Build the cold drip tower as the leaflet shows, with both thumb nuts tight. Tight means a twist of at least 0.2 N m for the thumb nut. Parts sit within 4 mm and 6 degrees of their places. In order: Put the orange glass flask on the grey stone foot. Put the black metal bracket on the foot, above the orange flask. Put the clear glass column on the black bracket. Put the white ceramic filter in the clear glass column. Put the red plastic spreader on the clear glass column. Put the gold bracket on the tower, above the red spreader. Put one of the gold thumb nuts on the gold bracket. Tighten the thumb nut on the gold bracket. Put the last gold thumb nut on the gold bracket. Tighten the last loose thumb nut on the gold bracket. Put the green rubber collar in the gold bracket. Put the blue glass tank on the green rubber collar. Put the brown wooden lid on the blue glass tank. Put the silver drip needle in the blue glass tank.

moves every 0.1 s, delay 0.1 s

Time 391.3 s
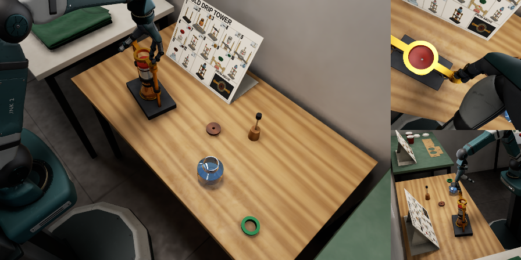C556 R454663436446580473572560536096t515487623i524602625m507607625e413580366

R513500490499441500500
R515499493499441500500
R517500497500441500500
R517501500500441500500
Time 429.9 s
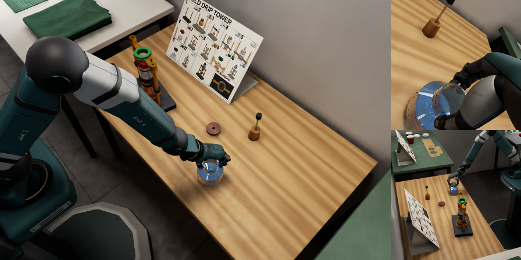C556 R513716364500600500597500523049t515514625i524578626m506578626e441588344

Rt500512498i499493499m500492498
Rt501520497i499491499m500490498
hold
Rt501521496i499489498m500489497
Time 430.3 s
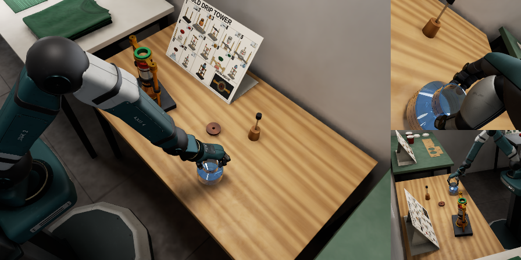C556 R513716364500600500597500523048t515514625i524576625m506576625e441588344

R499494500
R499483501
R496471508500498500500m500489498
R490462518500495500500
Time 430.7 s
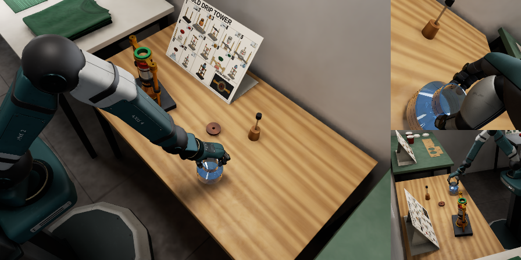C556 R512713364500600500597500523047t515515624i524576625m506576625e439586343

R484459527500493500500
R480461534500492500500
R479463537500491500500
R478464539500490501500
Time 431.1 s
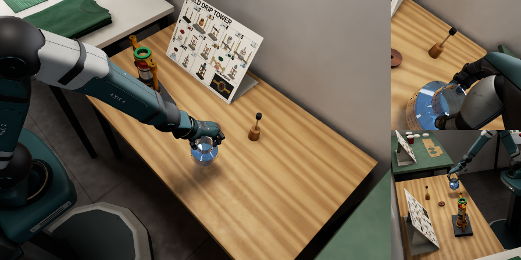C556 R506697375501600500595499532047t515514624i524576625m506576626e425578344

R477464540500490501500
R478464540500490500500
R478464540500490500500
R477465540500490501500
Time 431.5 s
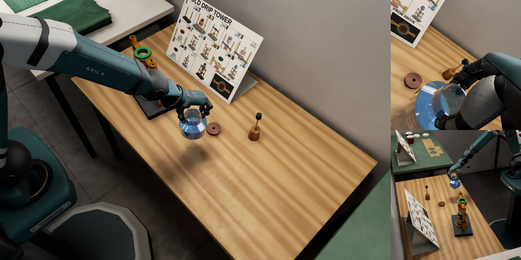C556 R497681391501600499589500546047t515514624i524575625m506576626e412573344

R477465540500490501500
R477464541501490500500
R477464541501491500500
R477464541500491501500
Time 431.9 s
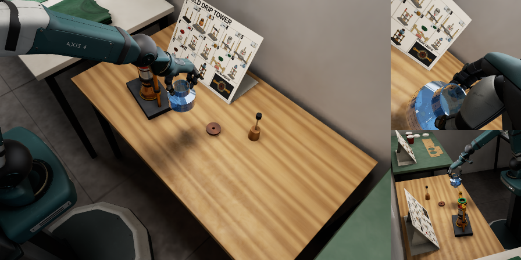C556 R488666407501600499581500559047t515514624i524575625m506576626e403571343

R477465540500490501500
R476464541501490500500
R474468542501490500500
R472475543500490500500
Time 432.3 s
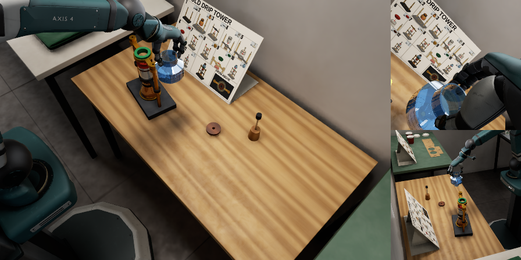C556 R478650424500600499571500570047t515514624i524575625m506576626e400570343

R468485545500489500500
R465496546501489500500t502521497m500489497
R464505544501489500500
R464511542500490500500
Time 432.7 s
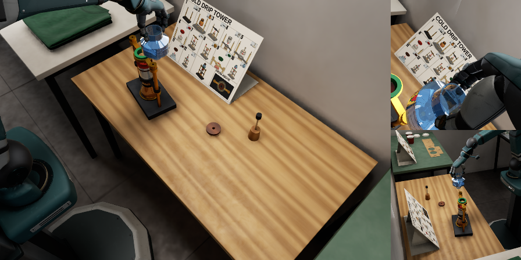C556 R466644442501600500559500581047t515514624i524575625m506576626e400571348

R468514536500491501500
R477515527501494500500
R486512515501497500500
R493506506
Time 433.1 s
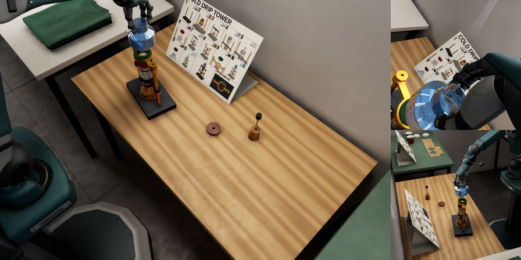C556 R454649457501600499548500588047t516514625i524575625m506576626e401573356

hold
hold
hold
R499504500499498499500
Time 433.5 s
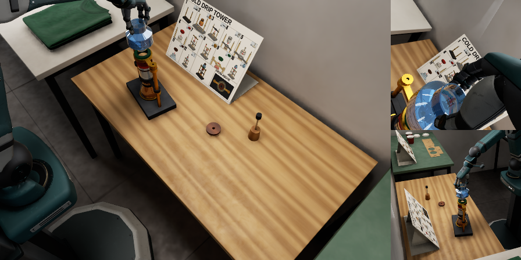C556 R452651459500600500547500588047t516514625i524575625m506576626e401573357

R499509500498497499500
R500510501
R500508501
R500508500
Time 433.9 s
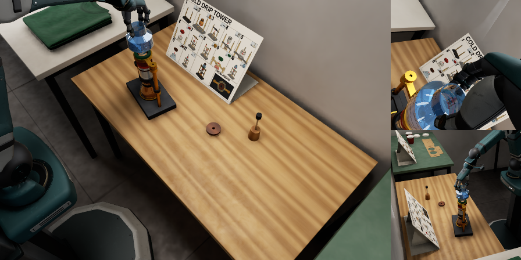C556 R452654459501600498545501589047t516514625i524575625m506576626e402574358

R500508499
R500508499
R500508500
R500505500
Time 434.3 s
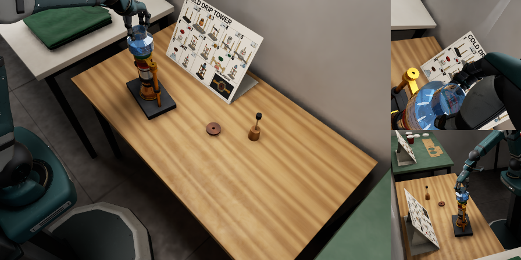C556 R452658459501600498545501589047t516514625i524575625m506576626e402574359

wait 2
Rt501511499i499495500m500495499
Rt500499500i500499500m500499500
Rt500498500i500502500m500502500
Rt500496500i500504500m500504500
Rt500491500i500511500m500512500
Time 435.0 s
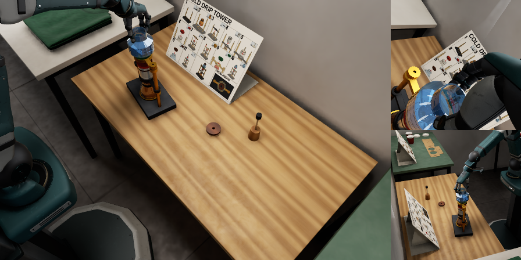C556 R452659459501600498545501589050t516512625i524576625m506577626e403574359

Rt499490500i500512500m500512500
Rt499495500i500508500m500508500
hold
Rt500502500
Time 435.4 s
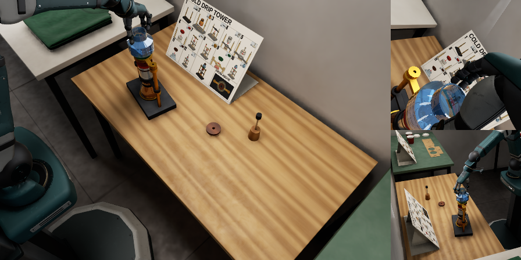C556 R452659459501600498545501589070t515503625i524588626m506588626e403574359

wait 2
R500490500
R502479499
R511473493500502500500
R523474486500505500500
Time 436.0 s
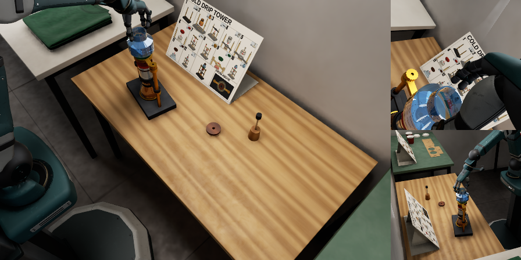C556 R452654459501600498545501589069t515505625i524588626m506589626e402574358

R533491480500508500500
R539511477500509500500
R538527477500509500500
R535535478500508500500
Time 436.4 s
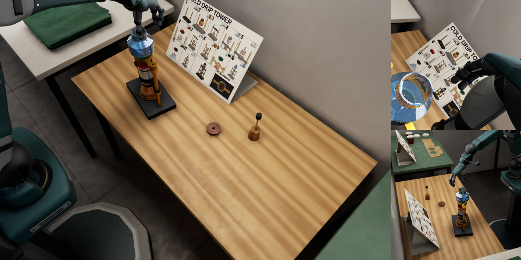C556 R465651451501600498554501584069t515505625i524588626m506589626e404573355

R532539478500508500500
R530541479500507500500
R530541479500507499500
R530541479501507499500
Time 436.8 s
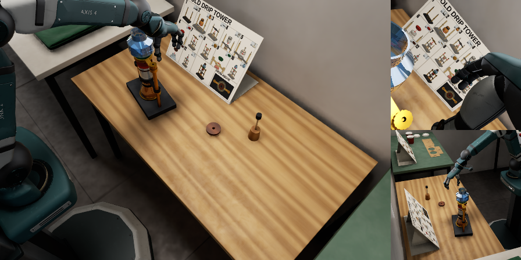C556 R478667442500600498564501577069t515505625i524588626m506589626e411576358

R529541479500507500500
R529541480500507500500
R529542480501507500500
R528541480501507499500
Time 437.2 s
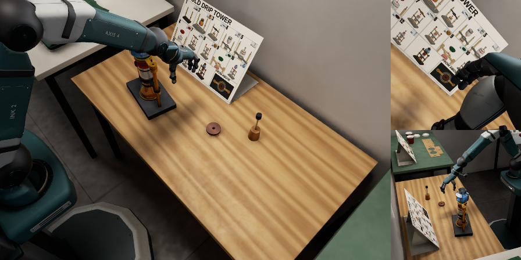C556 R491685434500600499572501570069t515505625i524588626m506589626e420581362

R528541479500507499500
R529541479500507500500
R529541480500507500500
R529541480500506499500
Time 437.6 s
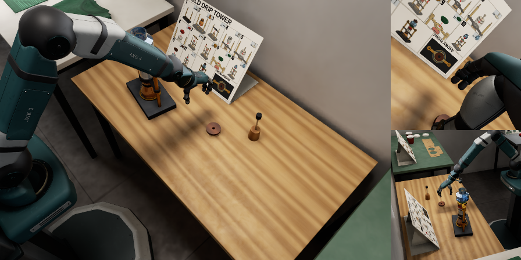C556 R503704425500600499579501562069t515505625i524588626m506589626e432590366

R527539481500506499500
R525535482501506499500
R519526486501504499500
R512517491500502500500
